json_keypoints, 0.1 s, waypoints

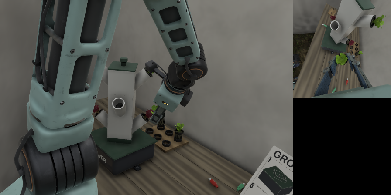R 431 -59 288, 53 35 -77, 84 -13 52, 38. Base. Camera -274 -248 653, 87 29 -40, 34 -94 7
{"arm": {"points": [367.7, -101.3, 380.9, 406.6, -55.1, 273.2, 455.9, -62.5, 303.7]}, "base": [0.0, 0.0, 0.000]}

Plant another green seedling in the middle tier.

{"arm": {"points": [346.2, -78.8, 390.3, 386.4, -27.1, 285.7, 433.4, -28.3, 319.2]}, "base": [0.0, -0.4, 0.000]}
